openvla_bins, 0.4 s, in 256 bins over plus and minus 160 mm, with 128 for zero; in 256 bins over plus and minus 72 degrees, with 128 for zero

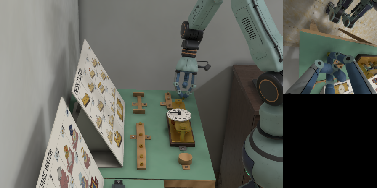R 169 0 1877, -11 98 13, -18 11 -98, 12, tips 0 27 99, 7 3 146, -7 3 146. Base. Camera 1687, 4 -89 -46

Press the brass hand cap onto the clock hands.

127 129 126 128 128 128 17 128 128 128 128 128 128 128 128 128 128 128 128
